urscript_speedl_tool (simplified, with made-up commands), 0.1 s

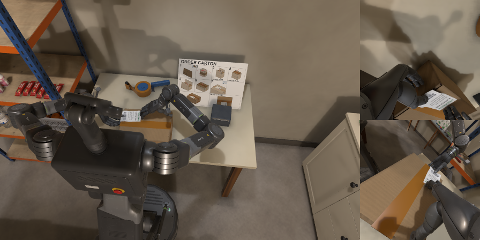R -131 1108 788, 10 100 0, -100 10 -2, 96, tips 15 -36 106, 21 130 107, 4 131 108, -13 131 104, -31 125 83. L -344 1134 805, 95 26 -19, 26 -96 -3, 29, tips 14 -18 125, 21 -61 125, 4 -63 124, -13 -60 122, -28 -62 110. Base. Camera 2047, 0 82 57, 100 0 0

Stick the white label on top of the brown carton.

right: speedl(in_tool([0.000, 0.020, -0.003, 0.00, 0.00, 0.00]), a=5)
right: rq_move(0)
right: set_thumb([0.000, 0.000, 0.000])
right: set_index([0.000, 0.000, 0.000])
right: set_middle([0.000, 0.000, 0.000])
right: set_ring([0.000, 0.000, 0.000])
right: set_little([0.000, 0.000, 0.000])
left: speedl(in_tool([0.000, 0.000, 0.000, 0.00, 0.00, 0.00]), a=5)
left: rq_move(216)
left: set_thumb([0.000, 0.000, 0.000])
left: set_index([0.000, 0.000, 0.000])
left: set_middle([0.000, 0.000, 0.000])
left: set_ring([0.000, 0.000, 0.000])
left: set_little([0.000, 0.000, 0.000])
set_base([0.000, 0.000, 0.00])
